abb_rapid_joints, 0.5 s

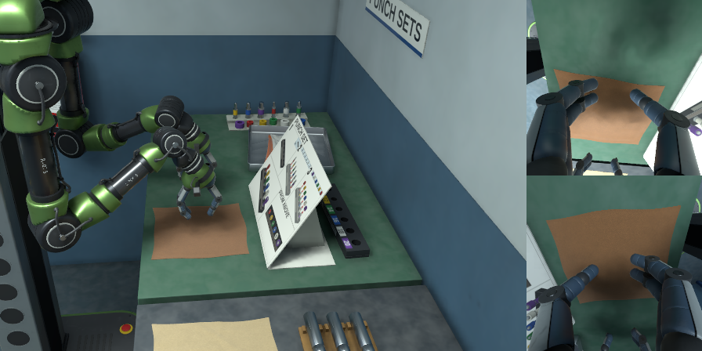R joints -28 -7 127 -18 -84 -155, 424 -76 923, 0 0 -100, -100 1 0, 44, tips 0 -31 146, 12 31 147, -12 30 147. L joints -23 -9 129 -17 -83 -157, 425 113 922, 0 0 -100, 100 6 0, 45, tips 0 31 146, 12 -31 147, -12 -31 147. Torso joints 644. Base. Camera 380 -1304 1798, 15 84 -52, 99 -15 4
T_ROB_R: MoveAbsJ [-28.1,-7.0,126.8,-18.1,-83.7,-155.5], vmax, fine, tool0;
T_ROB_R: g_MoveTo 44.4;
T_ROB_R: Set_thumb [0.0,-31.2,145.7];
T_ROB_R: Set_index [11.5,30.6,146.8];
T_ROB_R: Set_middle [-11.5,29.9,147.0];
T_ROB_L: MoveAbsJ [-23.0,-8.9,128.5,-17.2,-82.9,-157.0], vmax, fine, tool0;
T_ROB_L: g_MoveTo 44.8;
T_ROB_L: Set_thumb [0.0,31.3,145.6];
T_ROB_L: Set_index [11.5,-30.7,146.6];
T_ROB_L: Set_middle [-11.5,-30.6,146.8];
Set_torso [643.8];
Set_base [0.0,0.0,0.0];

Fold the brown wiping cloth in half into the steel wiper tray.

T_ROB_R: MoveAbsJ [-24.3,-9.7,126.3,-15.7,-79.5,-158.1], vmax, fine, tool0;
T_ROB_R: g_MoveTo 44.5;
T_ROB_R: Set_index [11.5,30.9,146.7];
T_ROB_R: Set_middle [-11.5,30.0,146.9];
T_ROB_L: MoveAbsJ [-26.9,-9.2,125.6,-18.7,-80.7,-154.0], vmax, fine, tool0;
T_ROB_L: Set_thumb [0.0,31.2,145.6];
T_ROB_L: Set_index [11.5,-30.8,146.5];
T_ROB_L: Set_middle [-11.5,-30.9,146.7];
Set_base [0.0,-0.3,0.0];
